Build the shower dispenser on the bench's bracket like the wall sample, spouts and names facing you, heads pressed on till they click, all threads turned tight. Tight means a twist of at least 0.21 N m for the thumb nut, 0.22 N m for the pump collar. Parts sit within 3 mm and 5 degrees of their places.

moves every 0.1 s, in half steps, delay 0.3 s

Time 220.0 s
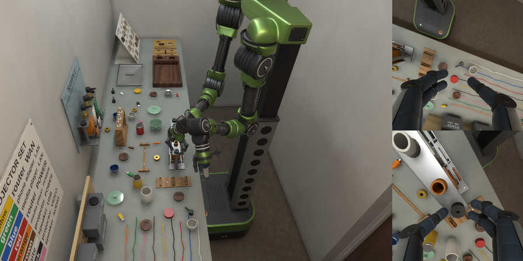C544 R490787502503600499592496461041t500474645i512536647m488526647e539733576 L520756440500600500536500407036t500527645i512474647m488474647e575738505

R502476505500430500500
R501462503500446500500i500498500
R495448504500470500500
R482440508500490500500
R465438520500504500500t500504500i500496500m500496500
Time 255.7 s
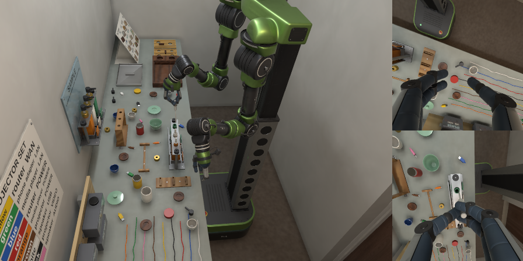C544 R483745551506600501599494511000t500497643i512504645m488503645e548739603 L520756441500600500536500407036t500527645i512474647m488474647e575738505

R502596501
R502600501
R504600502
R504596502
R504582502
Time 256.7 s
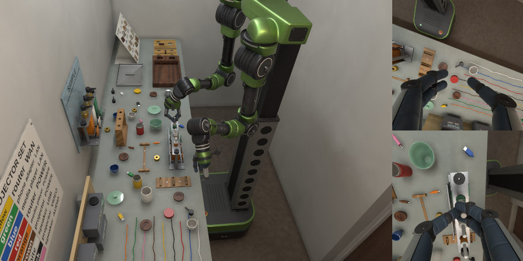C544 R483777551503600500599497511000t500497643i512504645m488503645e558738613 L520756441500600500536500407036t500527645i512474647m488474647e575738505

hold
hold
hold
Rt500504498i500497499m500497499
Rt500495501i500505501m500505501
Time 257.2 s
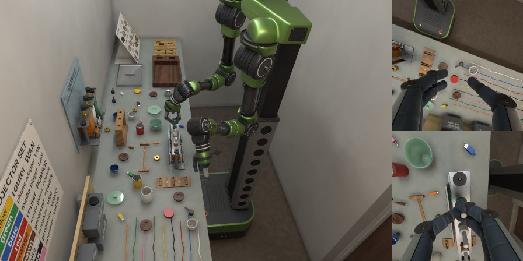C544 R483780551503600500599497511000t500497643i512504645m488503645e558738613 L520756441500600500536500407036t500527645i512474647m488474647e575738505

Rt500485502i500514502m500514502
Rt500482502i500517501m500517501
Ri500515501m500515501
Ri500512501m500512501
Ri500509501m500509501
Rt500499500i500502500m500503500
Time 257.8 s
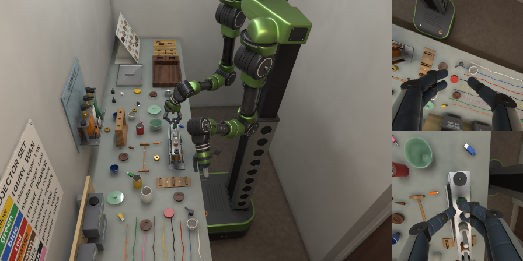C544 R483780551503600500599497511016t500482645i512515646m488515646e558738613 L520756441500600500536500407036t500527645i512474647m488474647e575738505

R502486501i500498500m500498500 L505492491
R501464503 L510478473500502500500
R500442504i500497500m500497500 L515458447500504500500
R496430507500502500500 L519438417500508500500
R488436514500504500500 L524422395500512500500
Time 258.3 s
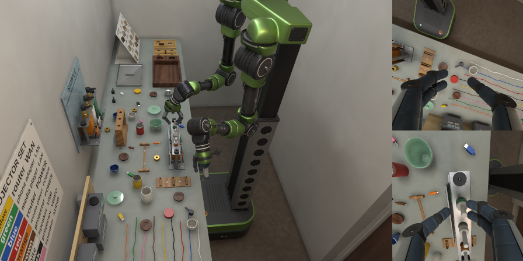C544 R483780551503600500599497511028t500478645i512523647m488523646e558738613 L520755440500600500536500407036t500527645i512474647m488474647e574738504

R474452527500508500500 L527412381500514500500
R457474547500512500500t500491500i500509500m500509500 L531406374498514499500
R434496569500516500500t500489500i500511500m500511500 L533402370498514499500
R415512591502520501500 L533402375497514501500
R400526607502522501500 L532406381497514501500
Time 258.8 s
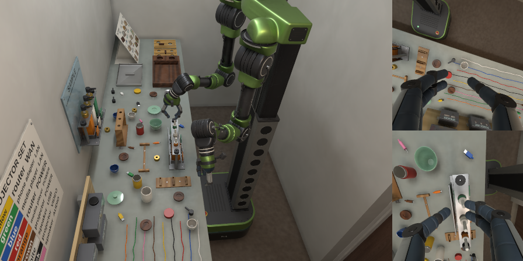C544 R480768553503600500600497508027t500478645i512521647m488521646e556739611 L523743423500600501530501405036t500527645i512474647m488474647e560738490

R390534616502524501500 L530418398498512499500
R386540620500524500500 L525436420498508499500
R385544622500524500500 L517456448
R385548622502524501500 L510474473
R385550622501524503500 L506486489
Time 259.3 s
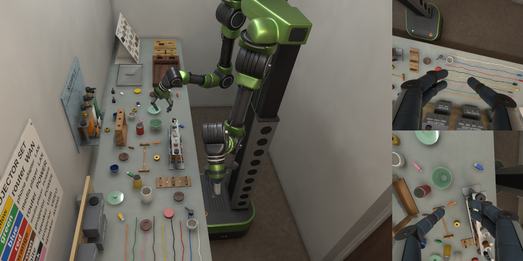C544 R460773574504600499600496493048t500467645i512532647m488532647e552739607 L529724397500600500521501402036t500527645i512474647m488474647e550732466

R386552620501524503500
R389556620501524503500
R389558620502524501500
R390562616502522501500
R392564613502522501500
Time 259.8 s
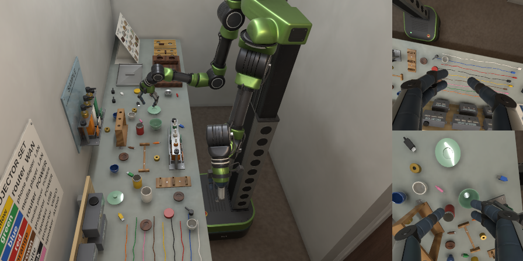C544 R440782594504600498598496478048t500467645i512532647m488532647e537738605 L530721393500600500520500402036t500527645i512474647m488474647e549731462

R403568600501520503500
R423570581501518503500
R449572557501514503500
R471576532
R489574517
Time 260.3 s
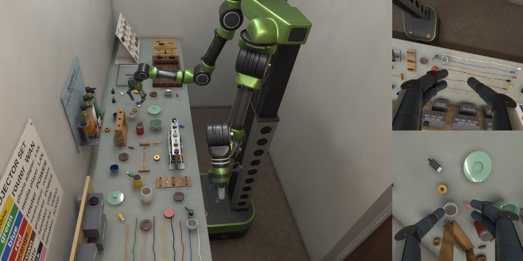C544 R419794616504600498593495464048t500467645i512532647m488532647e518732608 L530721393500600500520500402036t500527645i512474647m488474647e549731462

R497568505
R501550503
R502532501
R502516501
hold
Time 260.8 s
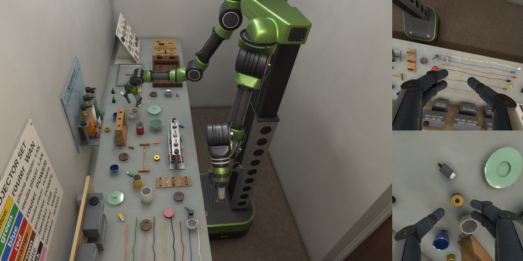C544 R414808622504600498591496459048t500467645i512532647m488532647e511729610 L530721393500600500520500402036t500527645i512474647m488474647e549731462

R502502501
hold
hold
hold
R502520501
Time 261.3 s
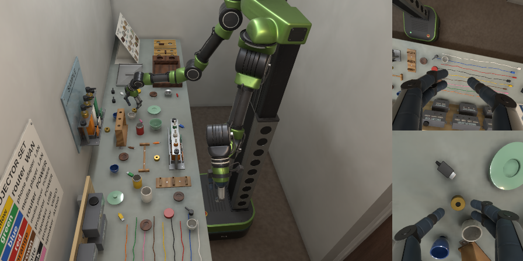C544 R414812622503600498591496459048t500467645i512532647m488532647e510729610 L530721393500600500520500402036t500527645i512474647m488474647e549731462

R502540501
R502550501
R502544501
R504528502
hold
hold
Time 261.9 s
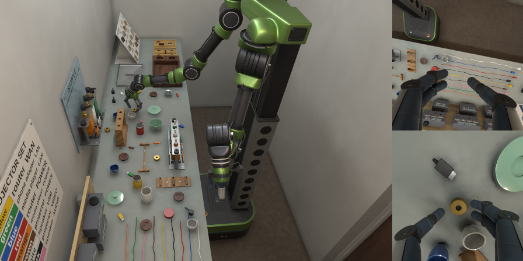C544 R414818622504600498591496459048t500467645i512532647m488532647e507727610 L530721393500600500520500402036t500527645i512474647m488474647e549731462

Rt500504500i500496500m500496500
Rt500512500i500488500m500488500
R502500501t500512500i500488500m500488500
Rt500502500i500499500m500499500
Rt500509497i500493498m500493498
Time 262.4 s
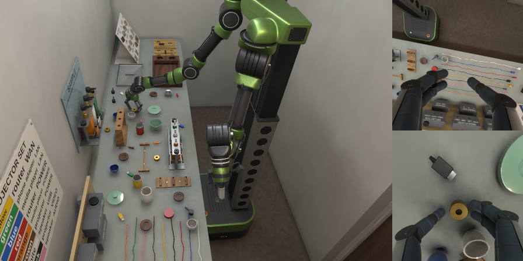C544 R414820622503600498591496459034t500474645i512525647m488525647e506727610 L530721393500600500520500402036t500527645i512474647m488474647e549731462

Rt500520492i500484495m500485495
Rt500530485i500475490m500475490
Rt500530485i500474490m500475490
Rt500528486m500475490
hold
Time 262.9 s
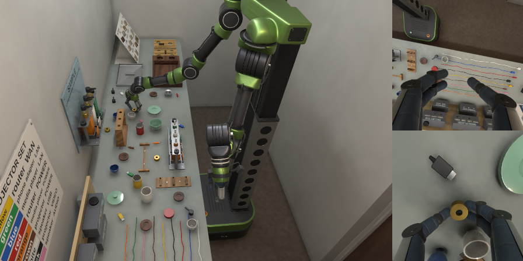C544 R414820622503600498591496459024t500480644i512521646m488521646e506727610 L530721393500600500520500402036t500527645i512474647m488474647e549731462

hold
R502474501t500527487
R504448500
R516426495500496500500
R532418487500490500500
R562414474500482500500
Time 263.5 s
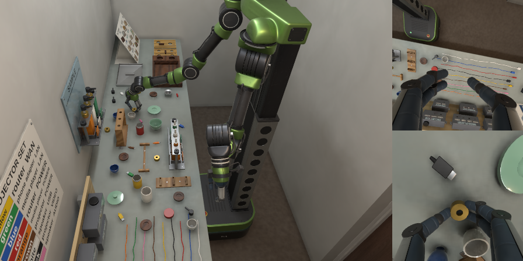C544 R414816622503600498591496459023t500481643i512521646m488521646e508728610 L530721393500600500520500402036t500527645i512474647m488474647e549731462

R588410459500476500500
R610408443500472500500
R624408430500470500500
R627410418500470500500
R628412409500470500500t500526488i500475490m500476490
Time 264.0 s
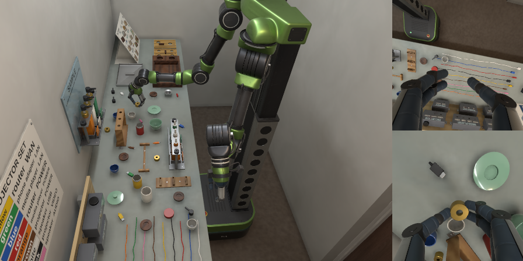C544 R427799614503600499596497472023t500481643i512521646m488521646e526735608 L530721393500600500520500402036t500527645i512474647m488474647e549731462

R625414401498470499500
R620418394499468497500
R615422387499466497500
R611428378499462497500
R604436369499458497500
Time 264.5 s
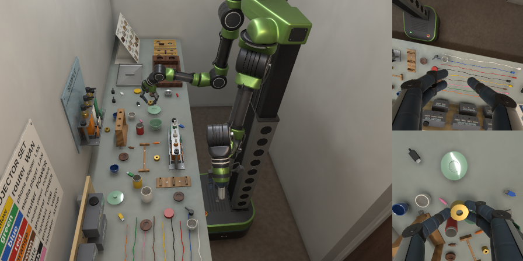C544 R451782595502600500600498492023t500481643i512521646m488521646e550739607 L530721393500600500520500402036t500527645i512474647m488474647e549731462

R597442361500454496500
R587452354500452496500
R580460346500452496500
R574468340500452496500
R570474335500454496500
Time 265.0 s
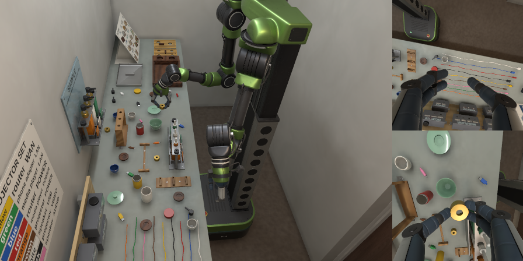C544 R468771572503600502598497518023t500481643i512521646m488521646e559738610 L530721393500600500520500402036t500527645i512474647m488474647e549731462

R566480334498454495500
R563482332498454495500
R557486338498454495500
R552492351497456496500
R542506379497462496500
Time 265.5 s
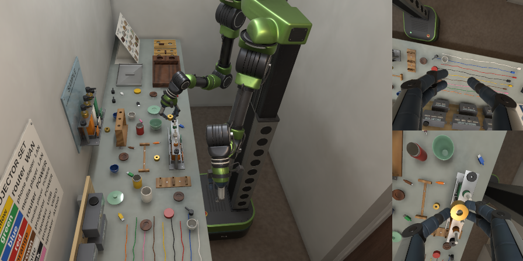C544 R481766540504600504588494548023t500481643i512521646m488521646e550739605 L530721393500600500520500402036t500527645i512474647m488474647e549731462

R531520412497470496500
R518532449499480497500
R510538473
R505532491498494499500
R504522497
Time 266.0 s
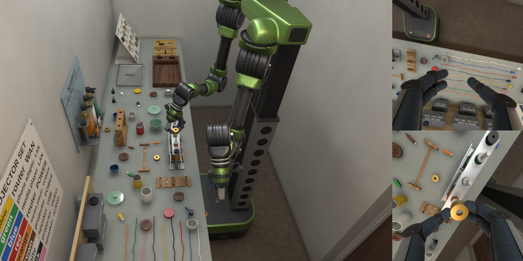C544 R488767517505600506573492567023t500481643i512521646m488521646e544738594 L530721393500600500520500402036t500527645i512474647m488474647e549731462

hold
R502506501
hold
hold
hold
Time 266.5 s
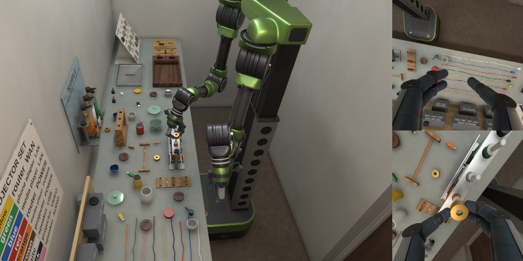C544 R489772516506600505572492569023t500481643i512521646m488521646e544738595 L530721393500600500520500402036t500527645i512474647m488474647e549731462

hold
R501516503
R501534503t500525489i500475489m500475490
R501548503502500501500
R501550503
R503544504
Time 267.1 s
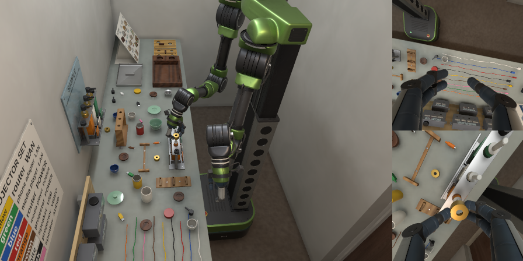C544 R488775516506600505572492569023t500481644i512521646m488521646e544738595 L530721393500600500520500402036t500527645i512474647m488474647e549731462

R503536504
hold
hold
hold
hold
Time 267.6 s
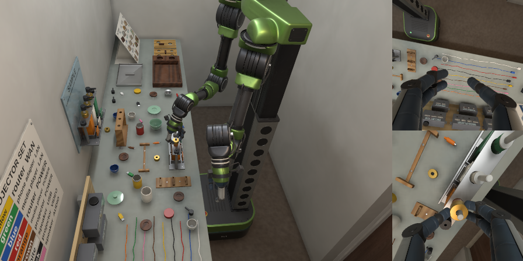C544 R489783516506600506572492569023t500480644i512520646m488521646e545738596 L530721393500600500520500402036t500527645i512474647m488474647e549731462

R504500502
hold
R503500504500508500500t500525489i500476490m500477490
R500502504500546500500t500524490i500477491m500478491
R500504504500590500500t500523490
R500504504500626500500i500478491
R501502507499644502500t500523491
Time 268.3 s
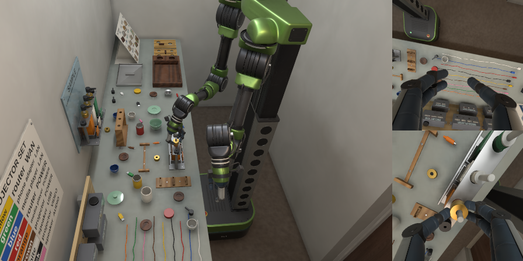C544 R489783516506600506576492565023t500480644i512520646m488521646e545738596 L530721393500600500520500402036t500527645i512474647m488474647e549731462

R501502507499650502500
R501502507499652502500
R503502506502654501500
R503500506502646501500t500517494i500484494m500484494
R505498503504606505500t500506498i500494498m500494498
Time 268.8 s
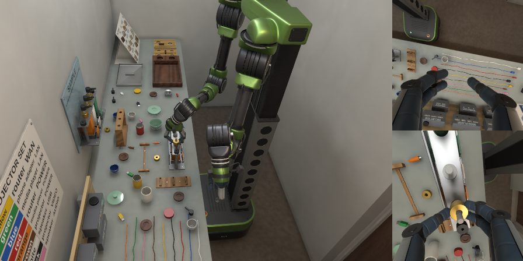C544 R489784516508600498598491480024t500480644i512520646m488521646e542737590 L530721393500600500520500402036t500527645i512474647m488474647e549731462

R504498500506554506500t500499500i500501500m500501500
R505498498506482506500t500498500i500502500m500502500
R503498499505422503500t500497500i500503500m500503500
R502498501502380501500i500503500m500503500
R501498503502360501500t500498500
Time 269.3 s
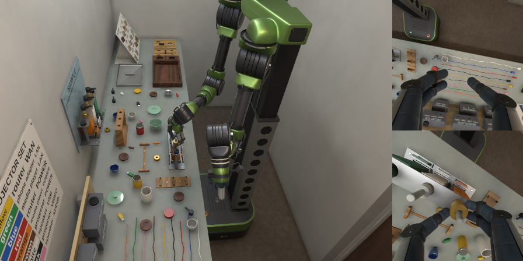C544 R489784516503600496568495427028t500478644i512522646m488523646e539735582 L530721393500600500520500402036t500527645i512474647m488474647e549731462

R501498503499354502500
R502498501499352502500
R500496500499350502500
R500496500496358503500t500502501i500497500m500497500
R500496500496398503500t500498501i500496500m500496500
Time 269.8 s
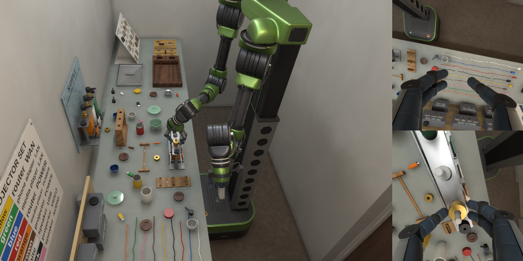C544 R489784516506600501600494507034t500474644i512525646m488525646e544737593 L530721393500600500520500402036t500527645i512474647m488474647e549731462

R500498500496448503500
R501498503497518501500i500496500m500496500
R503500504497574501500t500501500i500501500m500501500
R503500504499614502500t500510498i500495499m500495499
R502500501499632502500t500522492i500486495m500486495
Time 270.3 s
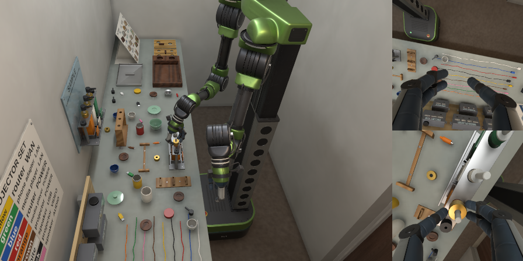C544 R489783516504600503578495562032t500473645i512521646m488521646e546738598 L530721393500600500520500402036t500527645i512474647m488474647e549731462

R499498502499640502500t500531485i500477491m500477491
R501498503499642502500t500530485i500478491m500478491
R501498503501644503500i500477491m500478491
R504496502502636501500t500522491i500482494m500483494
R501496503504600502500t500508497i500494498m500494498
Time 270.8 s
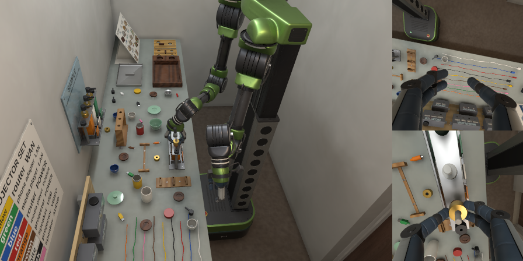C544 R489784516505600499598495483023t500479644i512519645m488519645e543737591 L530721393500600500520500402036t500527645i512474647m488474647e549731462

R501496503502550501500t500499500i500501500m500501500
R501496503502482501500t500498500i500502500m500502500
R501496503500424500500t500497500i500503500m500503500
R501498503500386500500
R501498503500368500500
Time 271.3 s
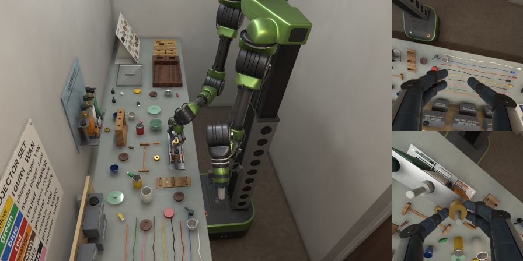C544 R489784516503600497574495433028t500476644i512521646m488521646e540735583 L530721393500600500520500402036t500527645i512474647m488474647e549731462

R501498503501362503500
R501498503499360502500
R500498500499358502500
R500498500496366503500t500501502i500497501m500498501
R500498500496402503500t500502502m500497501
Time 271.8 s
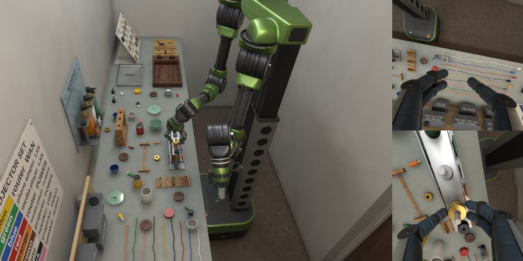C544 R489784516506600501599494511032t500474644i512523646m488523646e544737593 L530721393500600500520500402036t500527645i512474647m488474647e549731462

R501498503496452503500t500503501i500496501m500497501
R501498503499518502500t500501500i500499500m500499500
R503500504499574502500t500512495i500491496m500492497
R503500504500614500500t500523490i500482493m500483493
R502498501499632502500t500527488i500480492m500480492
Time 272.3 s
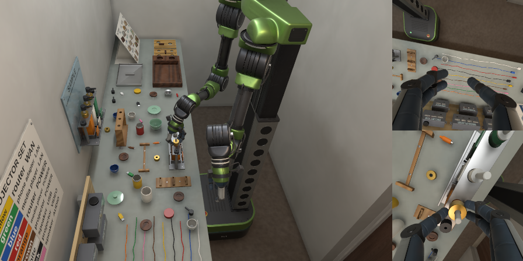C544 R489784516504600503579495562029t500475646i512521647m488521647e546738598 L530721393500600500520500402036t500527645i512474647m488474647e549731462

R502498501499640502500i500480492
R502498501501644503500t500527488i500479491m500480492
R501498503501644503500
R501496503501638503500t500520492i500484494m500485494
R501496503501600503500t500507498i500494499m500495499
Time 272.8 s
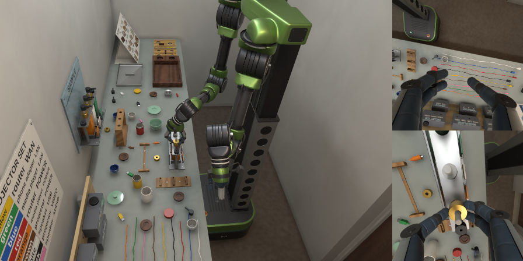C544 R489784516505600499598494483024t500478644i512519646m488519646e543737590 L530721393500600500520500402036t500527645i512474647m488474647e549731462

R501496503502550501500t500499500i500501500m500501500
R500496504502482501500t500498500i500502500m500502500
R500496504503426499500t500497500i500503500m500503500
R501498503502386501500i500503500
R501498503500368500500m500502500
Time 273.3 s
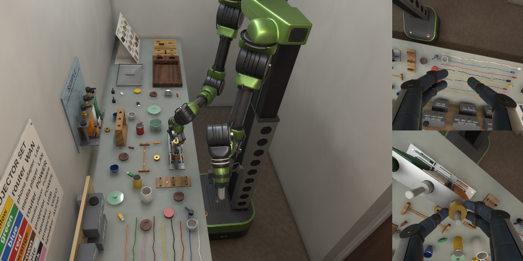C544 R489784516503600497574495433029t500475645i512521646m488521646e540735583 L530721393500600500520500402036t500527645i512474647m488474647e549731462

R501498503499362502500i500504500m500503500
R499498502499360502500m500503500
R500498500499358502500m500503500
R500498500498366504500t500502501i500496500m500496500
R500498500496402503500t500503501m500496500
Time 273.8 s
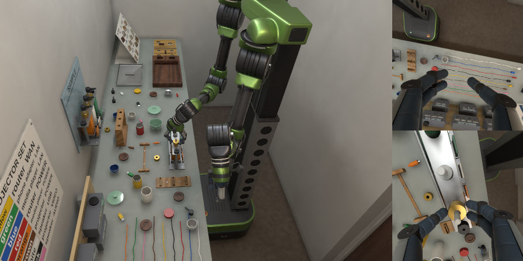C544 R489784516506600501599494511035t500473645i512525646m488525646e545737593 L530721393500600500520500402036t500527645i512474647m488474647e549731462

R501498503496452503500t500503500
R501498503497518501500t500505500i500496500m500496500
R503500504497576501500t500501500i500500501m500501500
R503500504500614500500t500512496i500491497m500492497
R502500501499632502500t500523490i500482493m500483494
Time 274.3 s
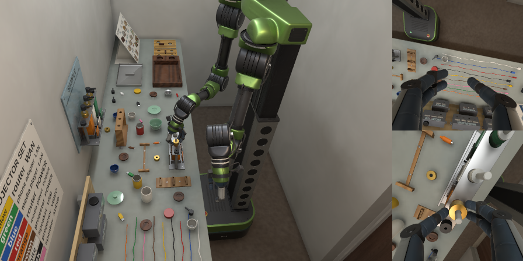C544 R489784516504600503581495558028t500476645i512521647m488522646e547738598 L530721393500600500520500402036t500527645i512474647m488474647e549731462

R501498503501640503500t500529486i500478491m500479492
R501498503501642503500m500481493
R504496502501644503500i500478491m500481493
R504496502501636503500
R504496502502600501500t500527488
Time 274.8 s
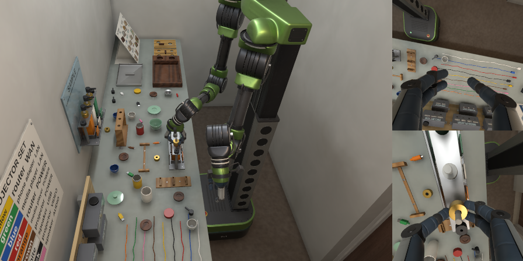C544 R489784516505600499598495483023t500479644i512520646m488519645e543737590 L530721393500600500520500402036t500527645i512474647m488474647e549731462

R504496502502558501500
hold
R503496504
hold
hold
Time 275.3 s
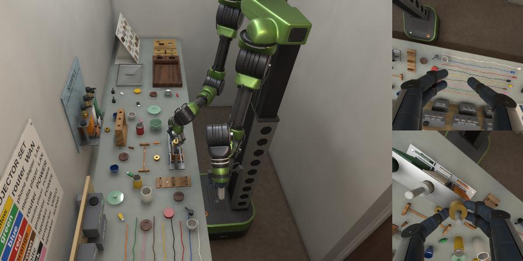C544 R489784516503600497570496429023t500479644i512520646m488519645e540735583 L530721393500600500520500402036t500527645i512474647m488474647e549731462

Rt500520492i500484494m500485495
R503496504500492500500t500507498i500494499m500495499
R501496503500456500500t500499500i500501500m500501500
R501496503500414500500t500498500i500502500m500502500
R501496503500380500500t500498500i500503500m500503500
R501496503500362500500t500498500m500503500
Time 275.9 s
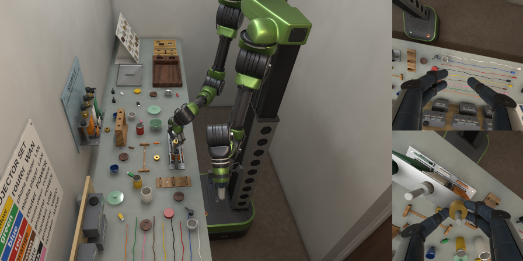C544 R489784516503600497577495436027t500477645i512521647m488520646e540735583 L530721393500600500520500402036t500527645i512474647m488474647e549731462

R501498503499356502500 L501498503
R500498500499354502500
R500498500498354504500
R500498500498360504500t500503501i500496500m500498501
R500498500496398503500i500495500m500497501
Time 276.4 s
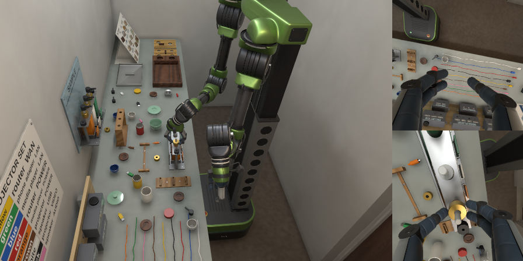C544 R489784516506600502599494514032t500474645i512523647m488523646e545737593 L530721393500600500520500402036t500527645i512474647m488474647e549731462

R501498503496450503500t500504501m500496501
R501498503497522501500t500505498i500496499m500497499
R503500504499582502500t500517493i500487495m500488495
R503500504500622500500t500527487i500479491m500480491
R502498501499642502500t500524489i500481492m500482493
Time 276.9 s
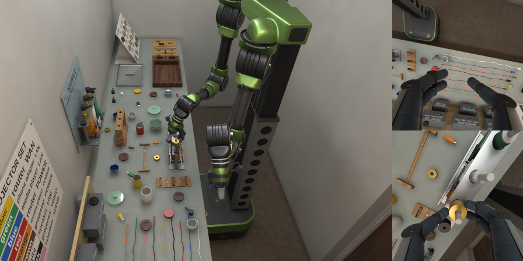C544 R489784516504600503579495562027t500477645i512520647m488521647e547738598 L530721393500600500520500402036t500527645i512474647m488474647e549731462

R502498501499650502500t500525489i500480493m500482494
R504498502500654504500t500526488i500479492m500481493
R504498502501654503500m500480492
R504496502501646503500t500520492i500484494m500485495
R501496503502608501500t500507498i500495499m500495499
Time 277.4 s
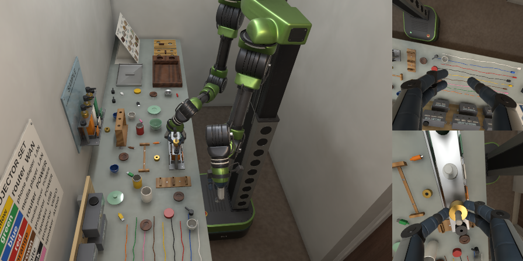C544 R489784516506600499598494482024t500478644i512519646m488519646e543737590 L530721393500600500520500402036t500527645i512474647m488474647e549731462

R501496503504554502500t500499500i500501500m500501500
R501496503502482501500t500498500i500502500m500502500
R501496503502420501500t500497500i500503500m500503500
R501498503500380500500i500503500m500503500
R500498504500360500500
